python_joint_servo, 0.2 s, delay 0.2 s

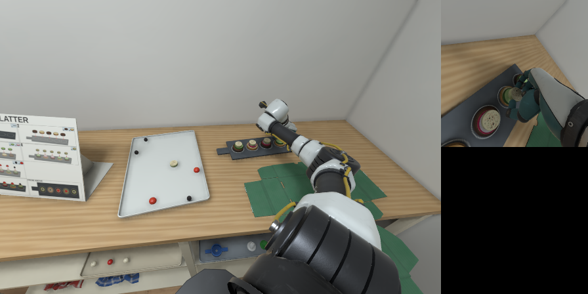R joints 5 68 69 32 -83 90, 304 -773 48, 0 0 -100, -27 -96 0, 17, tips 17 25 106, 17 68 108, 6 45 63, -10 43 56, -22 41 51. Torso joints 338. Base. Head -46 40. Camera 68 -69 586, 50 -55 -67, -72 -69 3
arm.servo_j([0.082, 1.195, 1.206, 0.551, -1.452, 1.572])
arm.gripper.move(0.017)
arm.move_thumb(0.017, 0.025, 0.106)
arm.move_index(0.017, 0.068, 0.108)
arm.move_middle(0.006, 0.045, 0.063)
arm.move_ring(-0.010, 0.043, 0.056)
arm.move_little(-0.022, 0.041, 0.051)
torso.move(0.338)
base.move(0.000, 0.000, 0.000)
head.move(-0.809, 0.701)

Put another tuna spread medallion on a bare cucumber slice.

arm.servo_j([0.090, 1.156, 1.167, 0.514, -1.421, 1.566])
arm.gripper.move(0.001)
arm.move_thumb(0.017, 0.029, 0.105)
arm.move_index(0.018, 0.062, 0.106)
arm.move_middle(0.006, 0.045, 0.062)
arm.move_ring(-0.010, 0.042, 0.056)
arm.move_little(-0.021, 0.041, 0.051)
